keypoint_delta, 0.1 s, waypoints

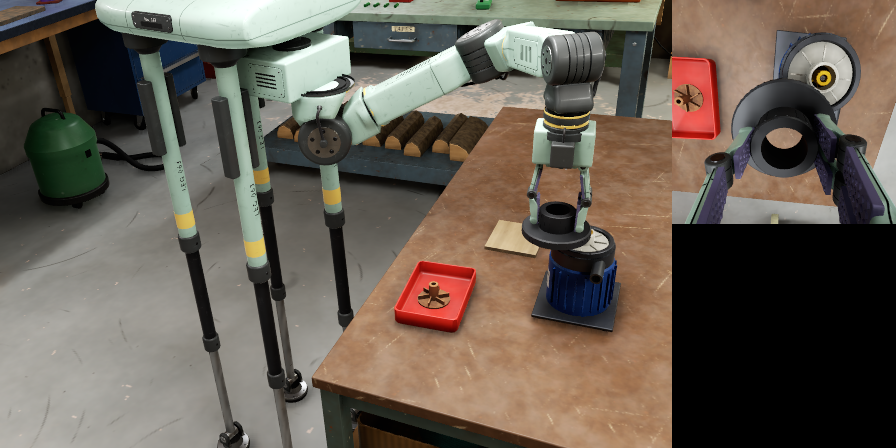R 300 552 942, 0 100 0, 95 0 -33, 53. Base. Camera 752, -4 50 87, 100 8 0

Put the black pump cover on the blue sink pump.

R554508532507500488493500512 B500500500
